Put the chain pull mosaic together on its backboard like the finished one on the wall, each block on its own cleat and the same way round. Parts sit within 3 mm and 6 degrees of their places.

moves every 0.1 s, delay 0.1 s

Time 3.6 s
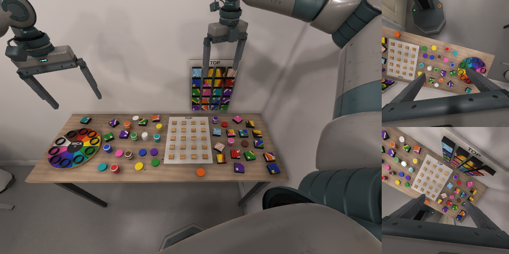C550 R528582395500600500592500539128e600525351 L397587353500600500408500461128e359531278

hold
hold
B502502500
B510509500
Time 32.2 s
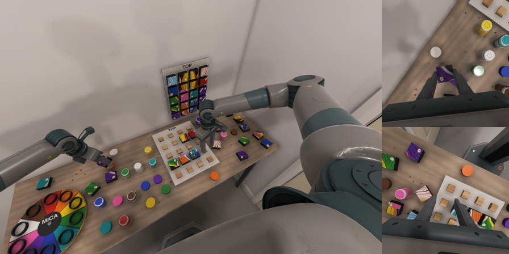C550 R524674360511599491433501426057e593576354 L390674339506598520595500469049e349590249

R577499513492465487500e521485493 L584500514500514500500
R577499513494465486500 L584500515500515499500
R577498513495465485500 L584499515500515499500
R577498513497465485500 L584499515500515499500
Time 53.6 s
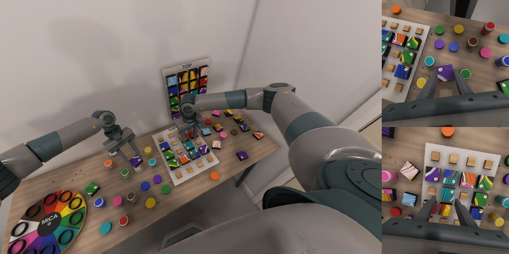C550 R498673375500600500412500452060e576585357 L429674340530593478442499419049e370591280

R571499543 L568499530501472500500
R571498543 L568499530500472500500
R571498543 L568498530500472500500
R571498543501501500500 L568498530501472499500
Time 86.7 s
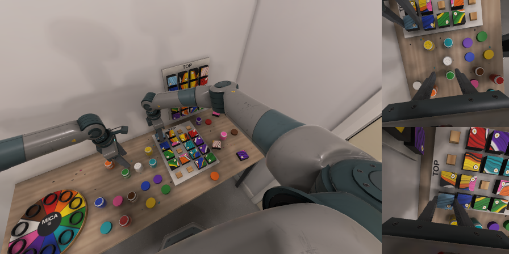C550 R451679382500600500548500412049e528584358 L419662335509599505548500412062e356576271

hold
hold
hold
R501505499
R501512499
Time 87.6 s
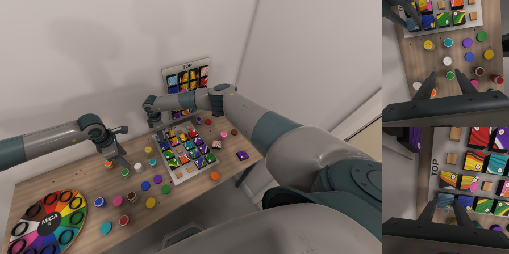C550 R451684382500600500548500412049e528587356 L419662335509599505548500412062e356576271

R501502499500500500504
R502501498
R501494498
R501483499
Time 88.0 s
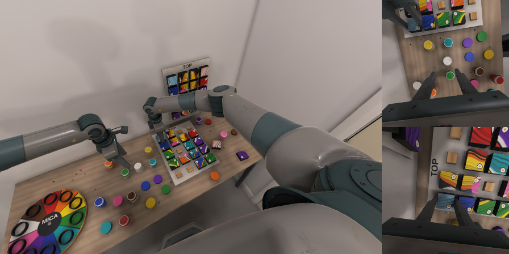C550 R452685382500600500548500412053e528588356 L419662335509599505548500412062e356576271

R504472499500499500500
R510467498500497500509
R524472497500492500500
R540482495500487500500
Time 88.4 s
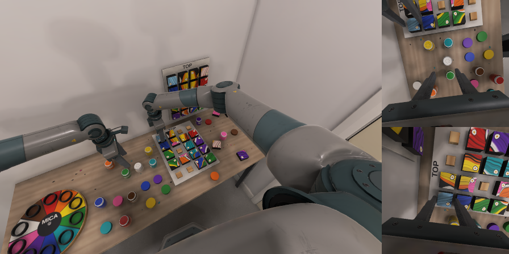C550 R453678382500600501549501413062e531584358 L419662335509599505548500412062e356576271

R559492494500481500500
R571496493500478500500
R577499492499476500500
R579499491499475499500
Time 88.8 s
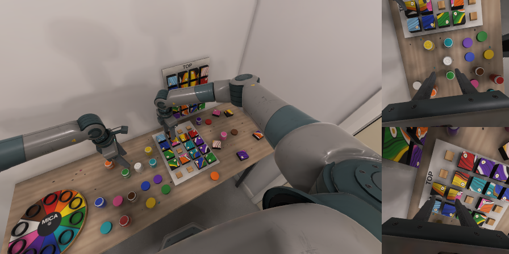C550 R470674381499600501565501424062e549580362 L419662335509599505548500412062e356576271

R578499491499474499500e569488494
R579499491500474499500e566486491
R578500491500474499500e567487486
R578500491499475500500e565487482
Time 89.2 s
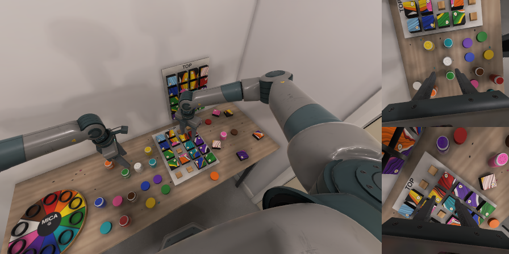C550 R496674378500600501585501448062e575575360 L419662335509599505548500412062e356576271

R577501491499475500500e562487479
R574503492500476499500
R562510493500480499500
R547518494500485499500
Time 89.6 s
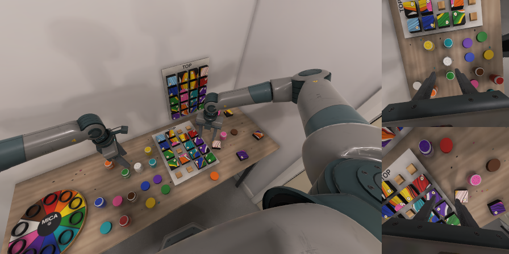C550 R523674376499600501597501476062e598571353 L419662335509599505548500412062e355576271

R528520496500491500500
R514517498
R505510499500498499500
R500504499
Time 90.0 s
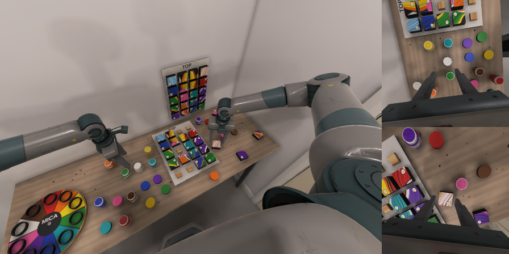C550 R536681375499600501599501489062e606571348 L419662335509599505548500412062e355576271

hold
hold
hold
hold
hold
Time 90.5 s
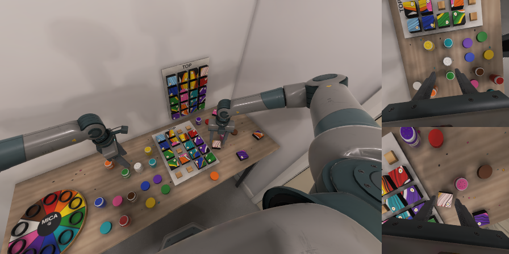C550 R536682375500600501600500490062e605572349 L419662335509599505548500412062e355576271

R499498499
R498498499
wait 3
R499499497500501500500
R499500496
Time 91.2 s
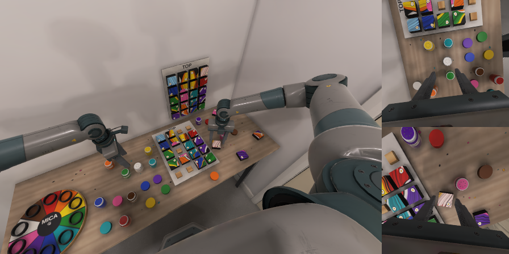C550 R535682375500600501600500490062e605572349 L419662335509599505548500412062e356576271

R499506496
R499512497
R499515498
R499514498
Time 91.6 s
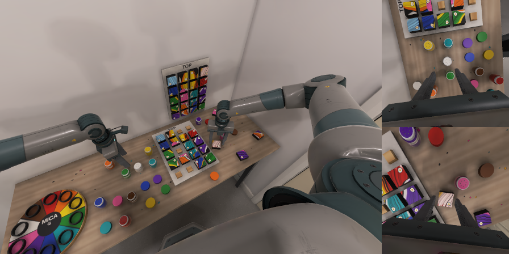C550 R535684374500600500599500489062e604573349 L419662335509599505548500412062e355576271

R500509499
R500505499500500500460
R500501499500500500460
R500500499500500501460
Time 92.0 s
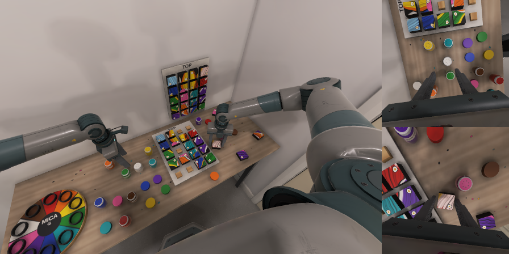C550 R535688374500600500599500489049e603575349 L419662335509599505548500412062e356576271

R500499498500500500490
R500498499500500500490
R500490499500500500490
R498480500
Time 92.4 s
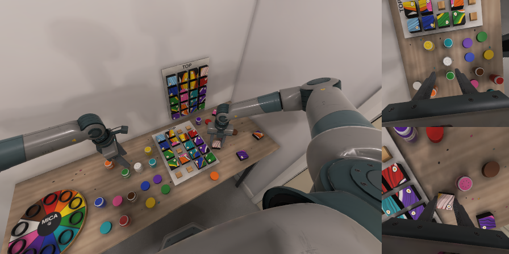C550 R535688374500600500599500489049e603575349 L419662335509599505548500412062e355576271

R493467504500497500500
R484460510500493500500
R469466523500487500500e473486518
R454479534500481500500e454493525
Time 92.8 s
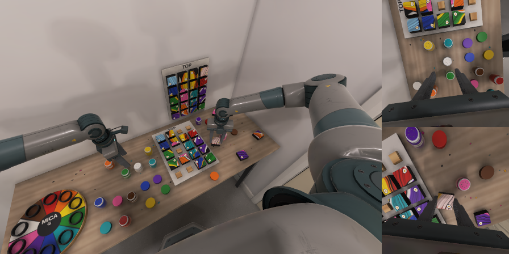C550 R533679376499600500600501492049e604571349 L419662335509599505548500412062e355576271

R442490543500477499500e436501529
R436496547500474499500e428505527
R434498548501473500500e424507523
R437500546501474500500
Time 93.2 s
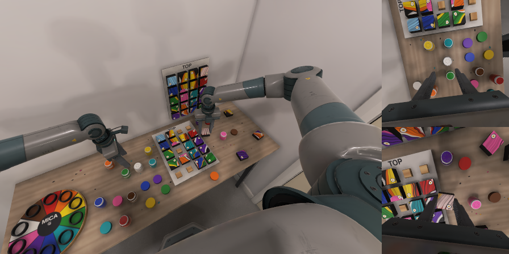C550 R515674389500600499598500518049e586570358 L419662335509599505548500412062e356576271

R447505539501478501500
R460511529501483501500
R476513517502490501500
R489511508502495500500
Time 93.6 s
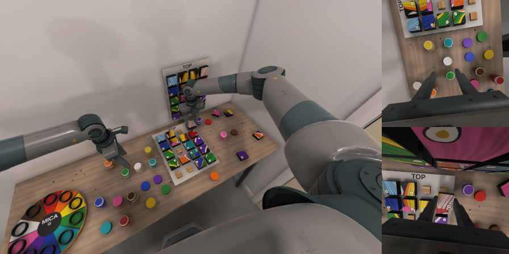C550 R496676403500600498590501544049e563574362 L419662335509599505548500412062e356576271

R498507502
hold
hold
hold
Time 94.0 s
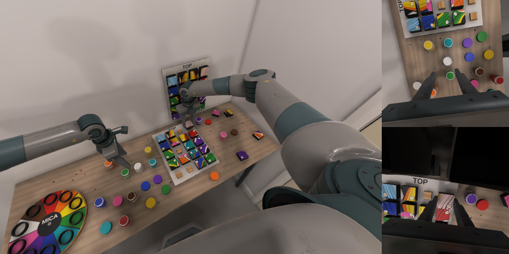C550 R493679406500600500588500548049e558576362 L419662334509599505548500412062e356576271

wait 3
R501499499
hold
hold
R501505499
R501511498
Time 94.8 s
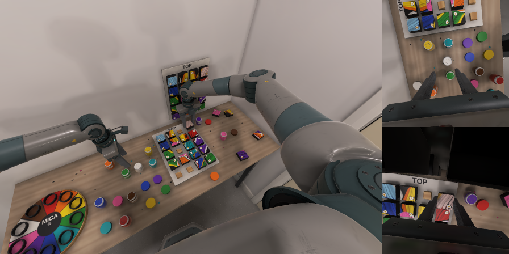C550 R493679406500600500588500548049e558576362 L419662335509599505548500412062e356576271

R500515498
R500514499
R500510499
R501506499500500500511
